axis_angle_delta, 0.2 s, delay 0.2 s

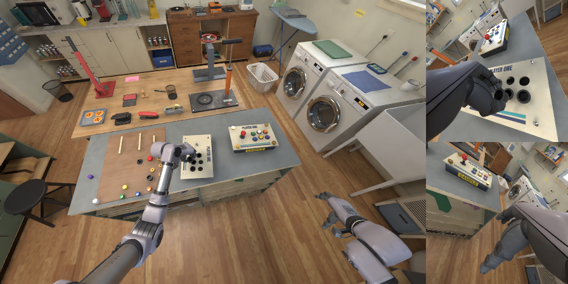R 398 -420 194, 0 0 -100, 100 0 0, 96, tips 15 -12 123, 26 105 124, 5 106 125, -16 106 122, -40 102 103. L 556 218 113, 0 0 -100, -76 65 0, 26, tips 15 -26 124, 22 -68 125, 5 -67 125, -12 -43 56, -28 -39 51. Base. Head 11 57. Camera 228 14 855, 53 11 -84, 20 -98 0

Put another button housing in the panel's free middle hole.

right position: 0.0 0.0 0.0; rotation: 1.00 -0.03 0.01 0.1
left position: 1.7 -5.8 -0.9; rotation: 0.00 -0.01 -1.00 0.9; gripper: 1.1; thumb: 0.3 -1.9 -0.6; index: -0.1 0.8 -0.2; middle: 0.0 1.0 -0.3; ring: 0.0 0.0 0.0; little: 0.0 0.0 0.0
base: 0.0 0.0 0.0
head: -0.1 0.0
